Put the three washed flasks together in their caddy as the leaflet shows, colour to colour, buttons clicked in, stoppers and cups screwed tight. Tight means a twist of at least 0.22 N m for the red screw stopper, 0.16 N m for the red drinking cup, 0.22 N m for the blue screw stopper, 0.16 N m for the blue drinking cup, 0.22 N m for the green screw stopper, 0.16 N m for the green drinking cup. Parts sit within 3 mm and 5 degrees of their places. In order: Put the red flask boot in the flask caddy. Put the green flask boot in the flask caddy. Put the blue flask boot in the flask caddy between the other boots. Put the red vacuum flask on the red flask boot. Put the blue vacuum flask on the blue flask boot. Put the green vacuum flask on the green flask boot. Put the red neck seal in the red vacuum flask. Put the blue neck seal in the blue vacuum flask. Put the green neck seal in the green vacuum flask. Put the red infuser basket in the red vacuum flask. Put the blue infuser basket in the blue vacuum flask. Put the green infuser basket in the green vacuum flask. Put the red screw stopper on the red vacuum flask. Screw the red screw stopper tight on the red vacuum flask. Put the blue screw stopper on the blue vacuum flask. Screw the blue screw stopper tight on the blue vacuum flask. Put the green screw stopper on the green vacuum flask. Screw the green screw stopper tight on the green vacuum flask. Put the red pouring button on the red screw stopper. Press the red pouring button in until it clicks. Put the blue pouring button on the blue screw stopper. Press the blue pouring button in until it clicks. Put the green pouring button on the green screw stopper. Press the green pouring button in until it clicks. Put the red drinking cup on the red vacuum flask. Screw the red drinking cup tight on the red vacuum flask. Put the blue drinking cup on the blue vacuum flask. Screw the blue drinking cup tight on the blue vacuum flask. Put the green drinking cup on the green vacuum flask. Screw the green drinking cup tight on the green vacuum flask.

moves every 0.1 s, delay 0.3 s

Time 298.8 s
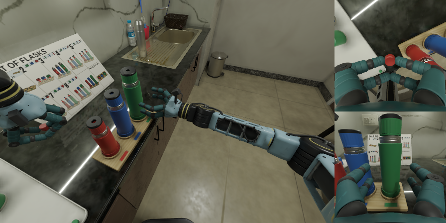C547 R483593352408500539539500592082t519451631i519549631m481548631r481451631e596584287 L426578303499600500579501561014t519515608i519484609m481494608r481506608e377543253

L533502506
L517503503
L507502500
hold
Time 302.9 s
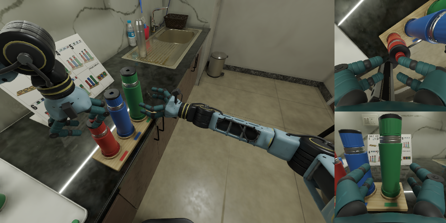C547 R483593352408500539539500592082t519451631i519549631m481548631r481451631e596584287 L445578307500600501583500556025t519520608i519479609m481479609r481521609e383538265

L500503499499500500500t500502503
Lt500503503
Lt500504504
L500502499t500507504i500498500m500498500r500503500
hold
L500500499t500508504
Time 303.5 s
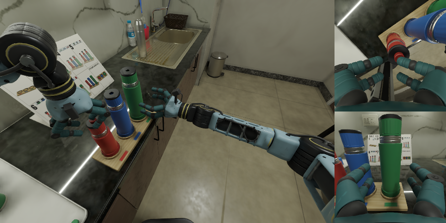C547 R483593352408500539539500592082t519451631i519549631m481548631r481451631e596584287 L445579307500600501583499556023t519519607i519479609m481479609r481521609e383538265

L500494499
L499488499t500506504
L493486499
L483489498500499500500t500498499
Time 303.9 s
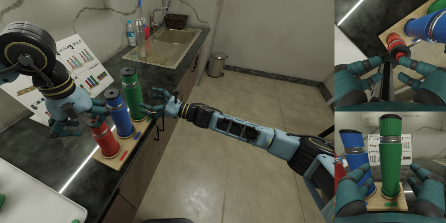C547 R483593352408500539539500592082t519451631i519549631m481548631r481451631e596584287 L445578307500600501583500556031t519524610i519477609m481477609r481523609e383538265

L467498498500491500500t500496497
L452508498500483500500
L440517499500473500500
L434523500500466501500
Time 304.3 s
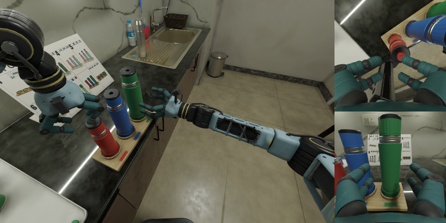C547 R483593351408500539539500592082t519451631i519549631m481548631r481451631e596584287 L437575307500600500580499561031t519525610i519477609m481477609r481523609e381539261

L431527501500460501500
L431528501500457501500
L431529501500455501500
L431529501500453501500
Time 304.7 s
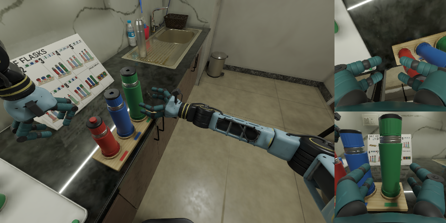C547 R483593351408500539539500592082t519451631i519549631m481548631r481451631e596584287 L414583307501600500547499588030t519524609i519477609m481477609r481523609e375547246

L430530501499453502500
L430530501500452502500
L431530501500452502500
L431529501500453502500
